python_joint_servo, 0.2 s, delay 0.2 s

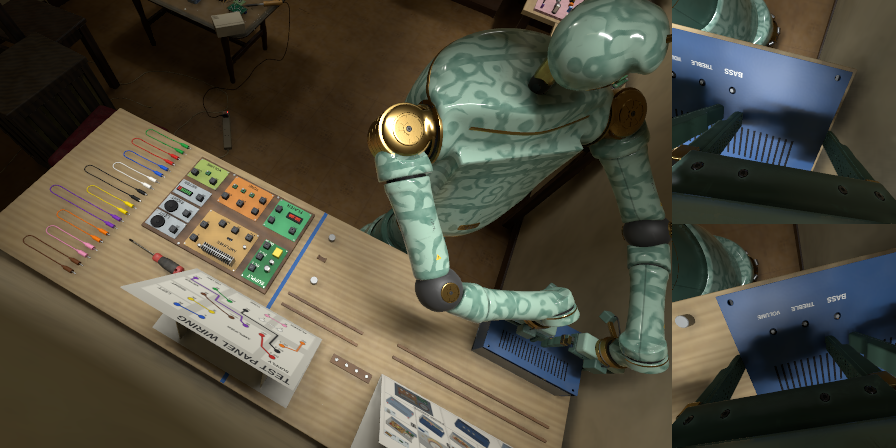R joints 67 -3 -93 74 89 -92 147, 404 93 96, 5 7 -100, 62 78 8, 110. L joints 53 30 -59 75 96 -107 31, 499 210 97, -9 -10 -99, 62 77 -13, 110. Torso joints 398. Base. Camera 464 -503 1034, -42 17 -89, 20 98 10
right.servo_j([1.161, -0.055, -1.631, 1.297, 1.546, -1.602, 2.564])
right.gripper.move(0.110)
left.servo_j([0.930, 0.529, -1.026, 1.309, 1.683, -1.870, 0.536])
left.gripper.move(0.110)
torso.move(0.398)
base.move(0.000, 0.000, 0.000)

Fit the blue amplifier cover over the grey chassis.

right.servo_j([1.147, -0.065, -1.630, 1.273, 1.516, -1.574, 2.546])
left.servo_j([0.918, 0.516, -1.024, 1.293, 1.686, -1.852, 0.518])
